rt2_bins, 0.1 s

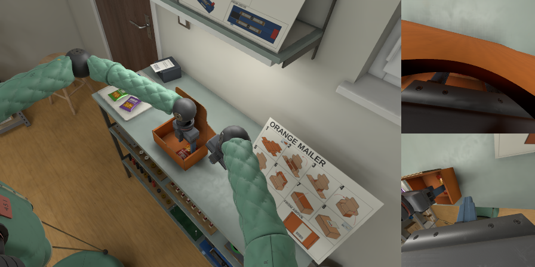R 738 -225 144, 1 38 -93, 0 -93 -38, 0. L 753 -50 58, 0 0 -100, -1 -100 0, 70. Base. Camera 334 -595 948, 43 47 -77, 74 -68 0

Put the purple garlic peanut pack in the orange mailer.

0 128 128 128 128 128 128 255 125 132 145 128 128 128 94 128 128 128
